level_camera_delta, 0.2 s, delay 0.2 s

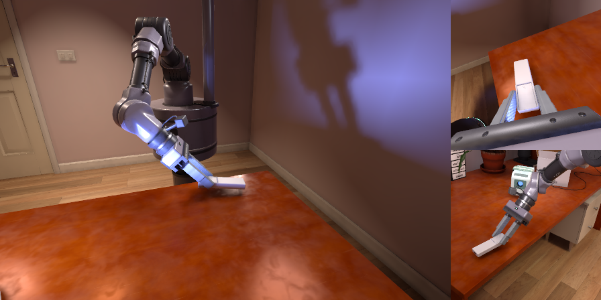R -47 332 586, 69 72 8, 13 -2 -99, 39. Camera 1126, 0 38 93, 100 -1 0

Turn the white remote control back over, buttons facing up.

R509446503489494554494
